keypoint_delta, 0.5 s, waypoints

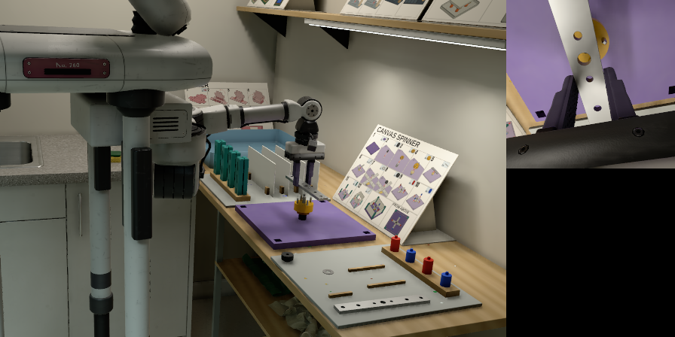R 180 512 1725, 0 100 0, -94 0 -35, 30. Base. Camera 644, 2 27 96, 100 -6 0

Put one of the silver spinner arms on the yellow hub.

R499525499474500490528500510 B500500500
